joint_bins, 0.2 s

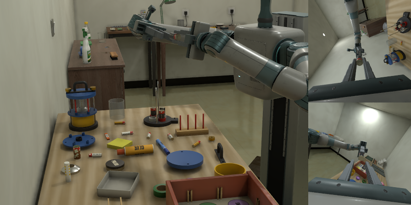R joints 98 56 -81 117 -20 33 -75, 518 -43 423, 0 99 -10, 95 3 30, 44. L joints 82 53 -61 117 146 -35 31, 519 43 433, 0 -100 -3, 24 3 -97, 25. Torso joints 616. Base. Camera 1364 1465 688, -44 -85 -30, -88 47 -3

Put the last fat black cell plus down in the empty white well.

120 126 133 130 135 121 125 87 124 128 131 129 125 128 131 29 131 128 128 128
